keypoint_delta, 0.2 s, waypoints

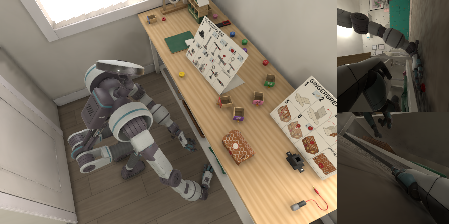R 195 1970 554, 28 83 48, 41 -56 72, 26, tips 72 128 92, 38 177 119, 6 171 142. L 84 1763 725, 90 38 -21, 2 45 89, 36, tips 23 -19 141, 23 -97 143, 9 -55 93. Base. Camera 1915, -7 85 52, 100 9 0

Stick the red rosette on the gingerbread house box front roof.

R488500508492497507483503503t500500499i500500500m499500500 L493495512479534511490532502t500500500i499499500m500500500 B500500500
